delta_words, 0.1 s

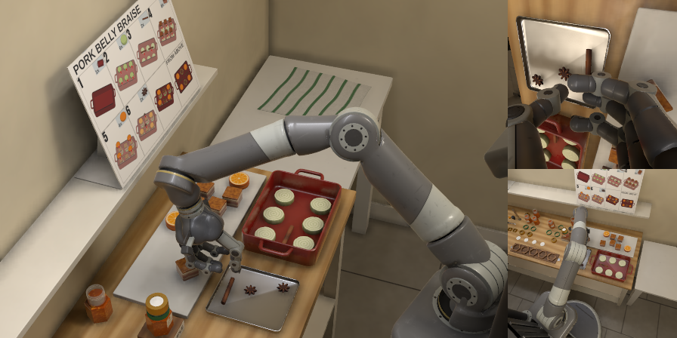R -103 1298 1178, 28 96 -8, -92 29 25, 20, tips 0 -47 176, 30 -18 147, 0 -4 167, -30 -18 147. Base. Camera 1376, -1 65 76, 100 1 0

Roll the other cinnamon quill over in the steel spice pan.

R left 5 down 7 near 2 tipaway 1 tipleft 2 close 1t500500501i500499500m500500500r500499500 B500500500
